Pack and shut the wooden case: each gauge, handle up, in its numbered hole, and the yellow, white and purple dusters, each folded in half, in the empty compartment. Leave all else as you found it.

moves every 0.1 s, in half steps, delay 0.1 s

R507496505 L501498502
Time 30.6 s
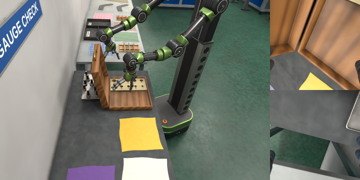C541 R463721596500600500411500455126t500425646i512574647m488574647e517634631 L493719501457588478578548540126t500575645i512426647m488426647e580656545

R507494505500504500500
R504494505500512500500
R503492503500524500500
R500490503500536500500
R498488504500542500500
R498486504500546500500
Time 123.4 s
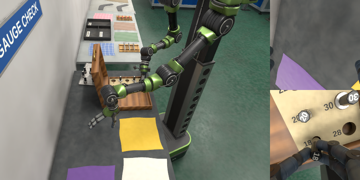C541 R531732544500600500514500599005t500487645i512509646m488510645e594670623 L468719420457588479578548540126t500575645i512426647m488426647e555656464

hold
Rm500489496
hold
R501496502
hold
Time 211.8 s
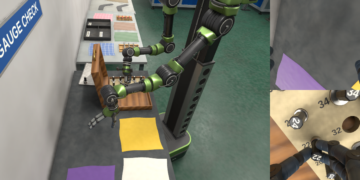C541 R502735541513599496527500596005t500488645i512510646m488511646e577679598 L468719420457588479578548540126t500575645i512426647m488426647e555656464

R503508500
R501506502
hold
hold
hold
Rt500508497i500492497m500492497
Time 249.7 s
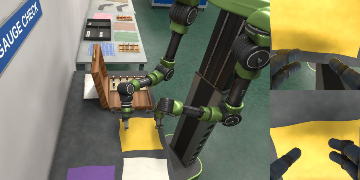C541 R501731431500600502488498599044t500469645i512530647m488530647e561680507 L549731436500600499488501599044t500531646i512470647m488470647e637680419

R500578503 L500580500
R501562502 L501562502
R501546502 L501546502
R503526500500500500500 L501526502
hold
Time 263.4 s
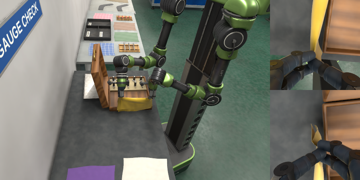C541 R492710472500600499489501599000t500508640i512512645m488512645e552680544 L540710477500600501488499599000t500498640i512492644m488495645e624680456

hold
hold
hold
hold
hold
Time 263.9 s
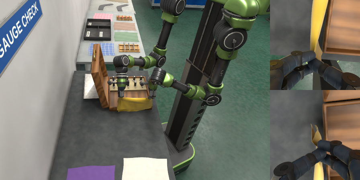C541 R492710472500600499489501599000t500508640i512512645m488512645e552680544 L540710477500600501488499599000t500498640i512492644m488495645e624680456

R501506504 L501506504
R501516510 L501516510
R499528517 L500528516
R499534523 L499536523
R497536530 L497536530
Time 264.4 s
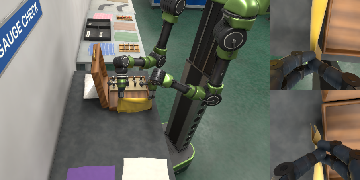C541 R492713474500600500489501599000t500508640i512512645m488512645e553680546 L539713479500600501488499599000t500498640i512492644m488495645e625680455

R495534534 L495534534
R493532538 L495532539t500490495
R493528541 L493530541
R505492493 L503492492
Lt500489494
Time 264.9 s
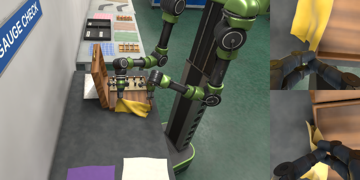C541 R490720480500600499489501599000t500509640i512512645m488512645e556680549 L538720486500600501488499599000t500497640i512492644m488495645e624680454

Lm500513494
L505496493
Li500509496
hold
hold
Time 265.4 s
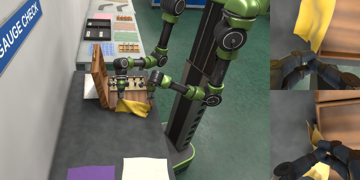C541 R491718478500600500489500599000t500509640i512512645m488512645e555680548 L539717483500600501488499599000t500497641i512492644m488495645e625680455

hold
hold
hold
hold
L501504502498500504500
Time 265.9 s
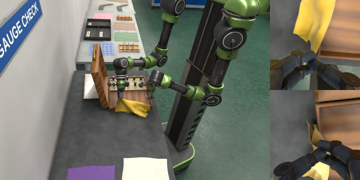C541 R491718478500600499489501599000t500509640i512512645m488512645e555680548 L539717483500600501488499599000t500497641i512492644m488495645e625680455

L501512502498500510500t500496497i500504498m500507496
L503522500498500515500t500516504i500489502m500489501
L503530500497500521500t500533505i500479503m500474502
L503534500497500524500t500537505i500480503
L500534500498500525500t500527502i500480502m500478501
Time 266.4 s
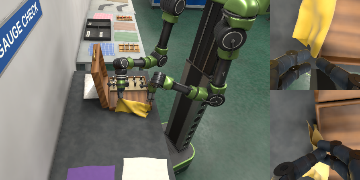C541 R491718478500600499489501599000t500509640i512512645m488512645e555680548 L538722483488599499488499599030t500524646i512476646m488477647e631679453

L500534500499500520500i500488500m500487499
L497534500499500514500m500493499
L496536501
L494536500t500501500
L496536501i500499500
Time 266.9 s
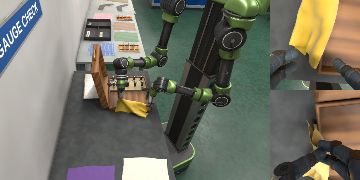C541 R491718478500600500489501599000t500509640i512512645m488512645e555680548 L537730483479598499488499599055t500537646i512465647m488464646e636678452

L494534500
L496532501
L496526501
L496522501
L497514503
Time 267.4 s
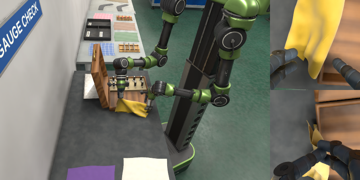C541 R491718478500600499489501599000t500509640i512512645m488512645e555680548 L536736483479598499488499599056t500537646i512464647m488464646e635678453

L498508501
hold
hold
L503500500
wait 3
Lt500496500i500504500m500504500
Lt500495500i500505500m500505500
Lt500495500i500505500
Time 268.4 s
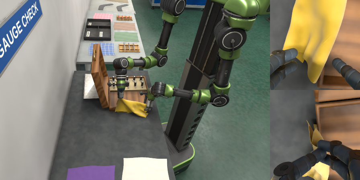C541 R491718478500600499489501599000t500509640i512512645m488512645e555680548 L536738483479598499488499599055t500536646i512465647m488465646e635678453

Lt500495500i500505500m500505500
Lt500494500i500505500m500505500
Lt500494500i500505500m500505500
Lt500494500i500505500m500505500
Lt500494500i500505500m500505500
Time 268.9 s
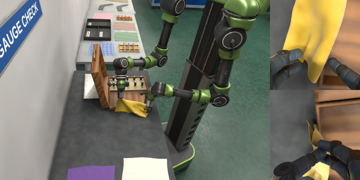C541 R491718478500600499489501599000t500509640i512512645m488512645e555680548 L536738483479598499488499599037t500527646i512473647m488473646e635678453

Lt500494500i500505500m500505500
Lt500494500i500505500m500505500
Lt500494500i500505500m500505500
Lt500494500i500505500m500505500
Lt500494500i500505500m500505500
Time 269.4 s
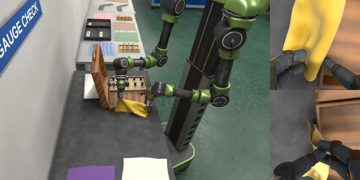C541 R491718478500600499489501599000t500509640i512512645m488512645e555680548 L536738483479598499488499599021t500518646i512480647m488480646e635678453

Lt500499500i500505500m500505500
Li500505500m500505500
Li500505500m500505500
Li500505500m500505500
Li500505500m500505500
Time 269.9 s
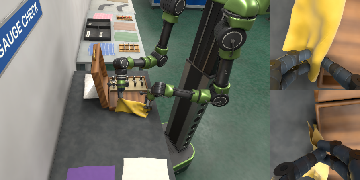C541 R491718478500600499489501599000t500509640i512512645m488512645e555680548 L536738483479598499488499599013t500517646i512487647m488487647e635678453

Li500505500m500505500
Li500505500m500505500
Li500505500m500505500
Li500505500m500505500
Li500506500m500505500
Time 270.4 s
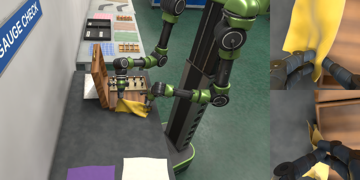C541 R491718478500600499489501599000t500509640i512512645m488512645e555680548 L536738483479598499488499599007t500517646i512494647m488494647e635678453

Li500505500m500505500
Lt500493498i500504498m500503498
Lt500491497i500504498m500504498
hold
Lt500494498i500502499
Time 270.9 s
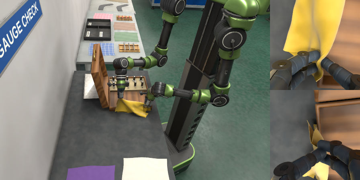C541 R491718478500600499489501599000t500509640i512512645m488512645e555680548 L536738483479598499488499599000t500513645i512500646m488499646e635678453

Lt500494498i500503499m500503499
Lt500493497i500504498m500504498
Lt500493497m500505498
Lt500492497i500505498
Lm500506498
L501498502
R502498499 L503492500500500497500i500506497
R502496499 L502482499499500496500
R502494496 L503470497499500493500t500491496m500506497
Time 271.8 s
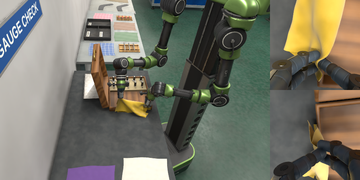C541 R491718477500600499489501599000t500509640i512512645m488512645e555680547 L536737482480598499488499599000t500512645i512500646m488499646e634679453

R502492496 L505460496501500492500
R502492496 L506454495501500489500
R503490497 L506452495502500487500
R503490497 L506452495502500487500
R503490495 L505452493502500487500
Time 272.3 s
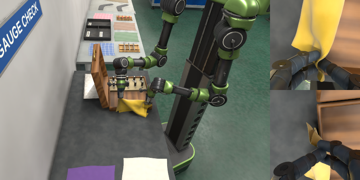C541 R491716477500600499489501599000t500509640i512512645m488512645e554680547 L537727481488599500488499599000t500512645i512500646m488500646e631679454

R503490495 L503452495502500487500
R502490496 L503454495501500486500
R503490497 L502456496499500487500
R502492499 L505460496499500490500
R502494499 L503468497501500492500
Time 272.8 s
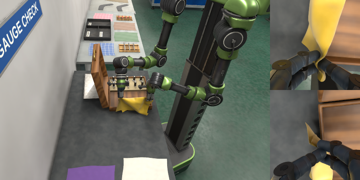C541 R491714476500600499489501599000t500509640i512512645m488512645e554680546 L537719480496600501488499599000t500512645i512500646m488500646e626680455

R502494499 L504476499
hold
L501494502500500497500
hold
hold
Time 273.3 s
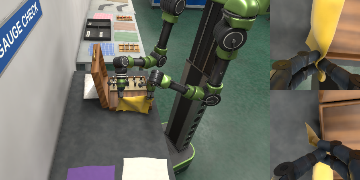C541 R491714475500600499489501599000t500509640i512512645m488512645e554680546 L537715480500600501488499599000t500512645i512500646m488500646e623680455

hold
R502502506 L504504505
R501506513 L504508510
R500512521 L505516517
R498516528 L504520523
